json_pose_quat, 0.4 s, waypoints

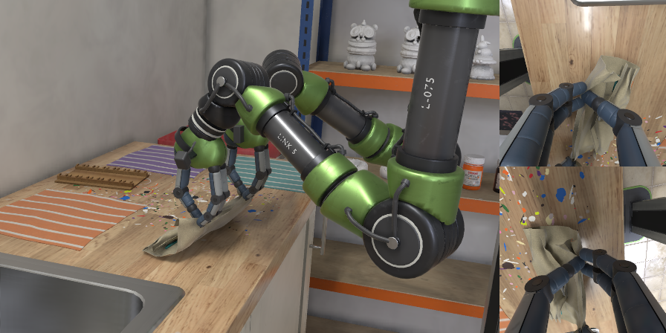R 400 -73 987, -6 0 -100, -99 8 6, 0, tips 0 -6 146, 12 4 147, -12 3 147. L 426 94 986, -6 0 -100, 99 -8 -6, 0, tips 0 7 145, 12 -3 147, -12 -3 147. Base. Camera 86 950 1330, 28 -92 -27, -95 -30 5
{"right": {"position": [0.400, -0.073, 0.987], "rotation": [0.021, 0.677, -0.736, -0.021], "gripper": 0.000, "thumb": [0.000, -0.006, 0.146], "index": [0.012, 0.004, 0.147], "middle": [-0.012, 0.003, 0.147]}, "left": {"position": [0.426, 0.094, 0.986], "rotation": [0.020, -0.735, -0.677, 0.022], "gripper": 0.000, "thumb": [0.000, 0.007, 0.145], "index": [0.012, -0.003, 0.147], "middle": [-0.012, -0.003, 0.147]}, "base": [0.000, 0.000, 0.000]}

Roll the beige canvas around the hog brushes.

{"right": {"position": [0.374, -0.073, 0.962], "rotation": [0.031, 0.685, -0.727, -0.032], "thumb": [0.000, 0.012, 0.137], "index": [0.012, -0.010, 0.140], "middle": [-0.012, -0.011, 0.140]}, "left": {"position": [0.391, 0.093, 0.962], "rotation": [0.029, -0.727, -0.685, 0.034], "thumb": [0.000, -0.011, 0.136], "index": [0.012, 0.010, 0.140], "middle": [-0.012, 0.011, 0.140]}}
